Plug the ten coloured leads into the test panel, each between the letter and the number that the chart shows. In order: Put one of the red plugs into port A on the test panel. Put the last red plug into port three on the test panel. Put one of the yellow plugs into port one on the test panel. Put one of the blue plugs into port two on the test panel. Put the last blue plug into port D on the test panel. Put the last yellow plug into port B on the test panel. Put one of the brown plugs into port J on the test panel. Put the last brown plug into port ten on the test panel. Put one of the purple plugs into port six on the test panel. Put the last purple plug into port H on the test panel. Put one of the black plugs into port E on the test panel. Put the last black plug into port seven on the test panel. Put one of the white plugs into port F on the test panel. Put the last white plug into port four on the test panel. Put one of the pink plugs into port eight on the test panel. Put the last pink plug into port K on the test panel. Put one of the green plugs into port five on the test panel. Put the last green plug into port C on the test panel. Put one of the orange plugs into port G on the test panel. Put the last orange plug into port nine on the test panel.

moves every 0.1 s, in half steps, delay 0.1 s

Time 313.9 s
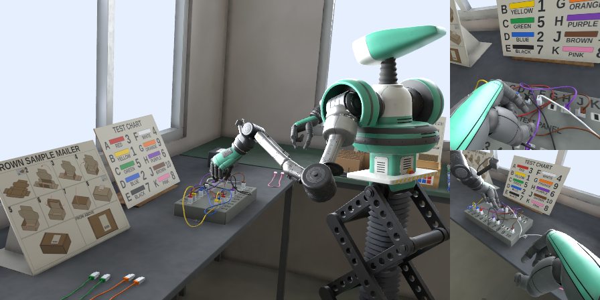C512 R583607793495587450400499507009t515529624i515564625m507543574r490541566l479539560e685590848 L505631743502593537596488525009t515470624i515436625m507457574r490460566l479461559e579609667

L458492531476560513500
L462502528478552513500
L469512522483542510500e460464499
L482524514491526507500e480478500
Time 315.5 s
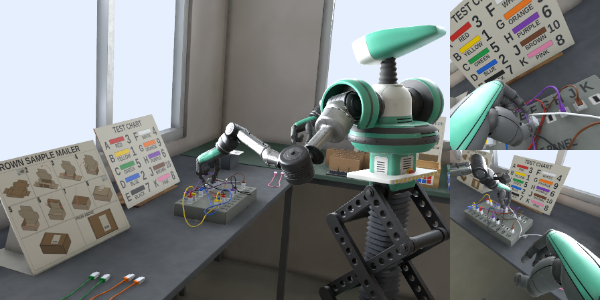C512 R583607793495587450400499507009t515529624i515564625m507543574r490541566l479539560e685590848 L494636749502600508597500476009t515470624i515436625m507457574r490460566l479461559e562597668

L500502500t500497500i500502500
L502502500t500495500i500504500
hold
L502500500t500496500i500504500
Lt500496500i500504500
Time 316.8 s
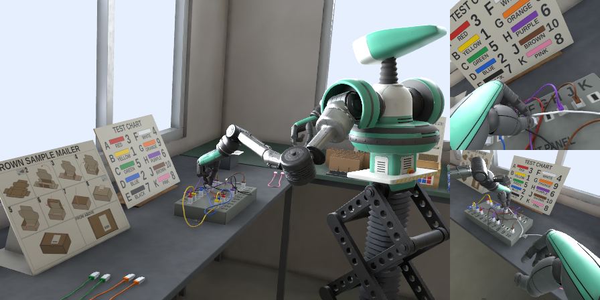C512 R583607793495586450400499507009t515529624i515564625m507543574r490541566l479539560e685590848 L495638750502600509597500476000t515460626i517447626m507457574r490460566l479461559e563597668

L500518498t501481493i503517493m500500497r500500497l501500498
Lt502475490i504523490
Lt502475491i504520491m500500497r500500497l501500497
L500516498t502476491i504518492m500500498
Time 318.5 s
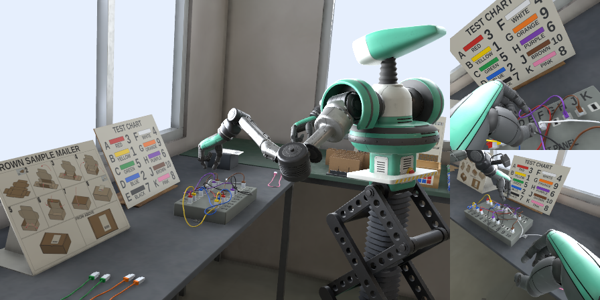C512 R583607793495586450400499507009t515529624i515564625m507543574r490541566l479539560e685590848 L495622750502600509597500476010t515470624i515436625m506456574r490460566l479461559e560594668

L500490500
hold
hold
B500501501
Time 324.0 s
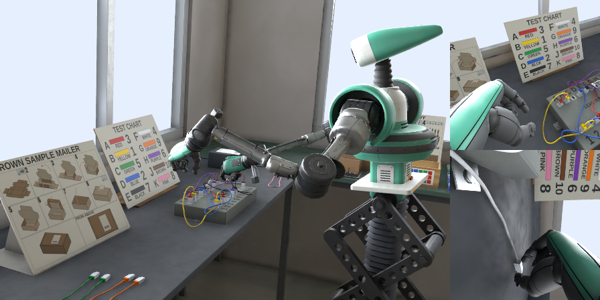C512 R516652823492569572400494494009t515529624i515564625m507543574r490541566l479539560e621592814 L481609674522586545589501454009t515470624i515436625m506456574r490460566l479461559e568592618

R520496498
R512488499e508490513
R502478500
R486470502
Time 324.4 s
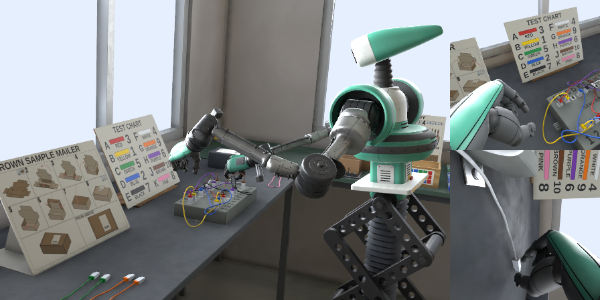C512 R519650823492569572400494494009t515529624i515564625m507543574r490541566l479539560e624591817 L481609674522586545589501454009t515470624i515436625m506456574r490460566l479461559e568592618

R474474501
R478482501
hold
R500498500
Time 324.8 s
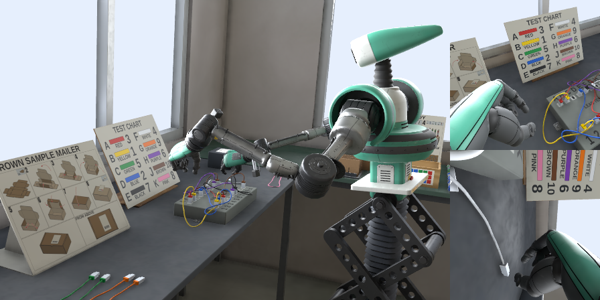C512 R515646823492568572400494495009t515529624i515564625m507543574r490541566l479539560e621589817 L481609674522586545589501454009t515470624i515436625m506456574r490460566l479461559e568592618

hold
R500496498
R501482492
R502462484
R503434476
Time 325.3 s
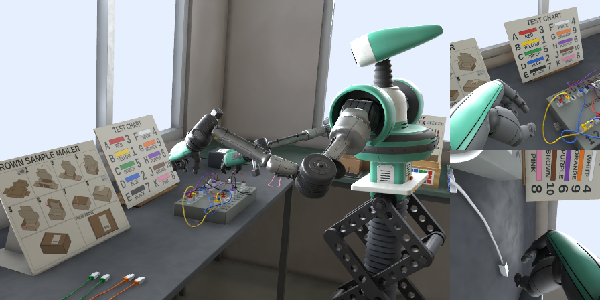C512 R515645823492569572400494495009t515529624i515564625m507543574r490541566l479539560e621589817 L481609674522586545589501454009t515470624i515436625m506456574r490460566l479461559e568592618

R501412472e496466516
R501402478
R501406488
R500426496
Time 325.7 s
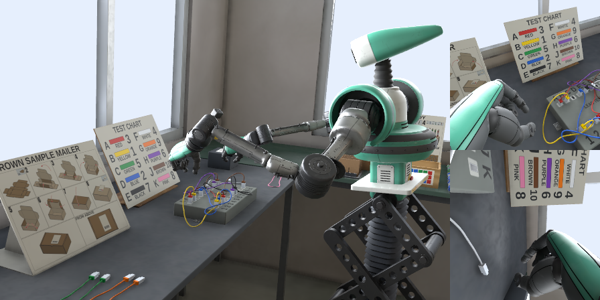C512 R516629818491568572400494494009t515529624i515564625m507543574r490541566l479539560e621583820 L481609674522586545589501454009t515470624i515436625m506456574r490460566l479461559e568592618

R500448498
R500474500
hold
hold
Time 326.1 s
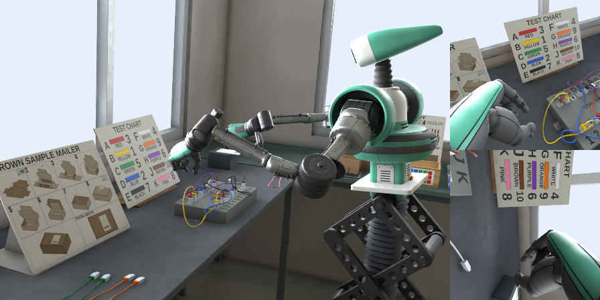C512 R516617817492569572400494494009t515529624i515564625m507543574r490541566l479539560e621579821 L481609674522586545589501454009t515470624i515436625m506456574r490460566l479461559e568592618

B500501501
B501506503
B503516507
B506529511
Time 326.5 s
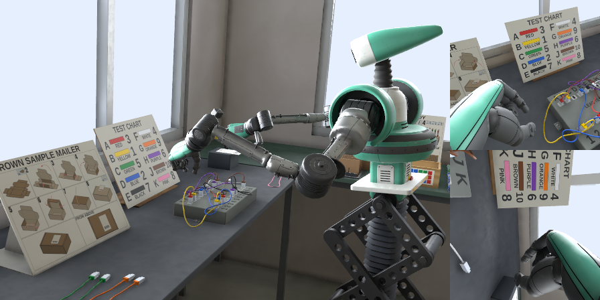C512 R515617816491569572400494494009t515529624i515564625m507543574r490541566l479539560e620579821 L481608672522587545589501455009t515470624i515436625m506456574r490460566l479461559e568592617

B508541516
B510551520
B511558523
B512562524
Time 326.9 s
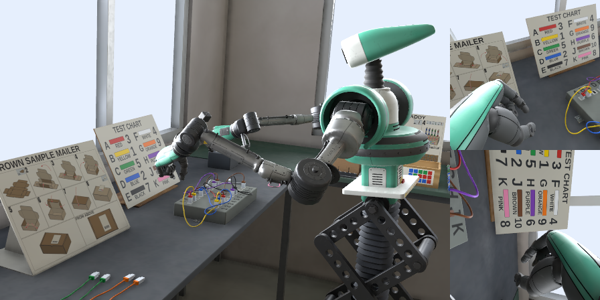C512 R501617799488569572401494490009t515529624i515564625m507543574r490541566l479539560e605579808 L472609654520587546591501458009t515470624i515436625m506456574r490460566l479461559e561592602

B512563525
B511562525
B511559524
B510553521
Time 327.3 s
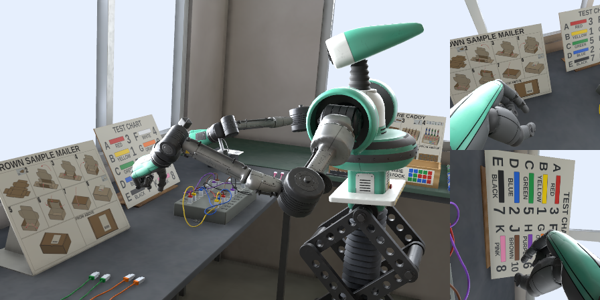C512 R475618765483568571402494482009t515529624i515564625m507543574r490541566l479539560e582579785 L458609619516586548594501466009t515470624i515436625m506456574r490460566l479461559e553592577

B509544517
B506532513
B504520508
hold
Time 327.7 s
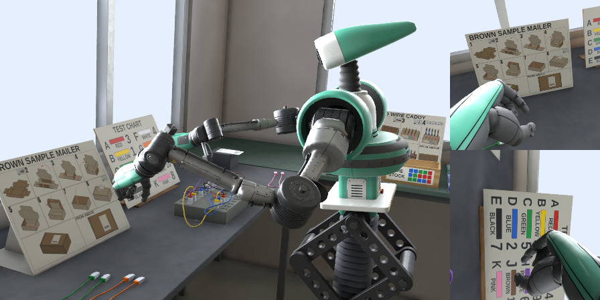C512 R462617744480568570403494478009t515529624i515564625m507543574r490541566l479539560e566579768 L451610597514586549595501470009t515470624i515436625m506456574r490460566l479461559e547592559

hold
hold
hold
hold
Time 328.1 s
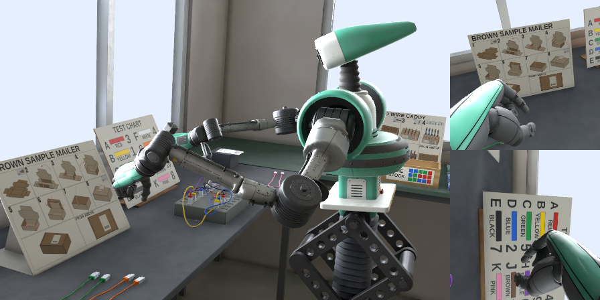C512 R462617744480569570403494478009t515529624i515564625m507543574r490541566l479539560e564579766 L452608597514587548595501470009t515470624i515436625m506456574r490460566l479461559e547592556

hold
hold
hold
R512502518500502500500t500501500i500499500 L510496517500502500500
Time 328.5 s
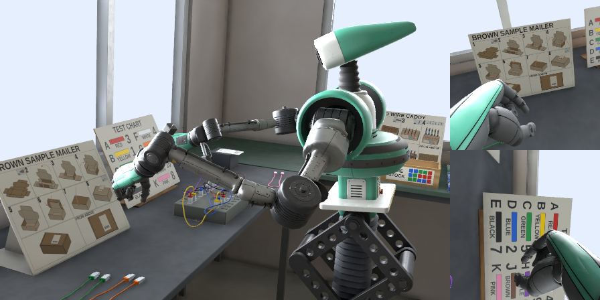C512 R461617744480568570403494478009t515529624i515564625m507543574r490541566l479539560e564579766 L451609597514586548595501470009t515470624i515436625m506456574r490460566l479461559e547592556

R526506537498504500500t501505499i501495499r500500499l500501499 L520496535500506500500
R544514566498508500500t500502500i500498500r500499500l500501500 L533498561500510500500
R560520586496512500500t500504499i500496499 L544500582500512500500
R572522604496514500500t500499500i500501500r500500501e578496556 L556500602500516500500
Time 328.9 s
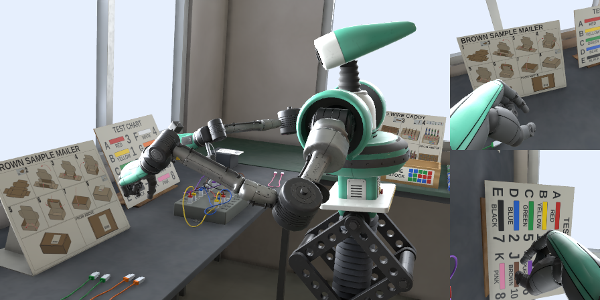C512 R468619753482569570402494481005t515532624i516562625m507543574r490540566l479539559e569580771 L456608605516586548594501466009t515470624i515436625m506456574r490460566l479461559e548593557

R579518613496516500500i500501500e586488557 L563500611500518500500
R582514617496516500500l500499500e590484552 L564500615500518500500
R580512617496516500500e591482544 L562502615500520500500
R578518615494516499500 L562500615500520500500
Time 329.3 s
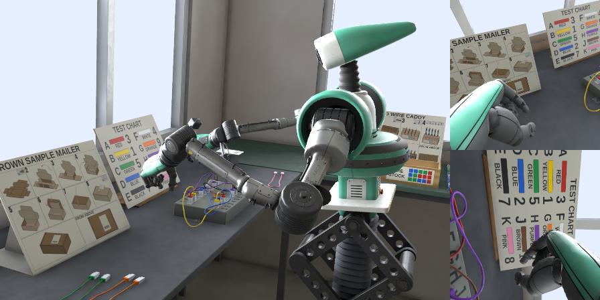C512 R481623773489571569401494491006t515532624i516562625m507543574r490540566l479539560e586578782 L467609625521587545590501456009t515470624i515436625m506456574r490460566l479461559e549596558

R579532613494514497500 L563502613500520500500
R577540612496514500500 L562502615500520498500
R577544612496516500500 L559500612500522500500
R577544612496516500500 L552500601500520500500
